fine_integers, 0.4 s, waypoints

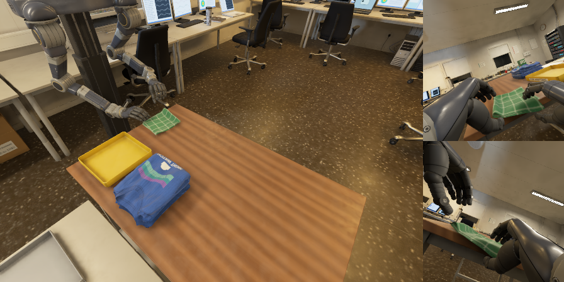R 405 -25 803, 82 33 -47, 51 -4 86, 43, tips 15 18 124, 21 76 125, 4 76 125, -13 76 121, -27 78 109. L 374 86 865, 58 -44 -68, -74 5 -67, 51, tips 15 -14 124, 21 -79 126, 4 -80 125, -13 -80 122, -28 -82 109. Base. Camera 1293 -529 1514, -46 57 -68, 77 64 1
40465,-2465,80259,15319,17865,12486,4268,1501,1805,12447,2109,7572,12519,395,7573,12514,-1260,7628,12147,-2744,7850,10942,37393,8613,86472,-16892,21204,-11346,5089,1495,-1376,12430,2095,-7943,12551,392,-7986,12526,-1278,-8035,12189,-2781,-8208,10938,0,0,0

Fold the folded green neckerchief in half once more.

41819,-2375,80329,14818,17553,12724,4036,1501,1905,12447,2109,7495,12519,398,7372,12510,-1257,7437,12147,-2746,7731,10942,37374,8594,86486,-16900,21213,-11357,5088,1480,-1317,12431,2101,-7998,12549,390,-7972,12525,-1284,-8090,12185,-2779,-8206,10937,4,1,0
